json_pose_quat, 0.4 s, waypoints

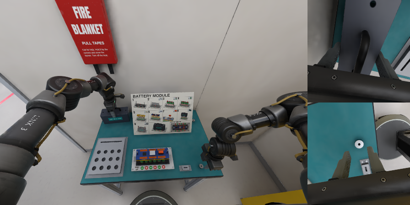R 314 -288 56, 0 0 -100, -100 -2 0, 36. L 670 274 82, 0 0 -100, -100 -9 0, 72. Base. Head -2 45. Camera 133 -3 707, 71 -2 -70, -3 -100 0
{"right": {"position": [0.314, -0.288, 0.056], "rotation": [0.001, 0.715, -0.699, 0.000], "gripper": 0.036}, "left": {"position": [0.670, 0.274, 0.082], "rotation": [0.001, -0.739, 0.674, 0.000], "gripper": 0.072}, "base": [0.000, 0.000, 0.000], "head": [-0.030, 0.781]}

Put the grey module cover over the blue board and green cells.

{"right": {"position": [0.313, -0.288, 0.056], "rotation": [0.001, 0.715, -0.699, 0.001]}, "left": {"position": [0.553, 0.286, 0.187], "rotation": [0.000, -0.739, 0.674, -0.001], "gripper": 0.060}, "base": [0.000, 0.000, 0.001]}
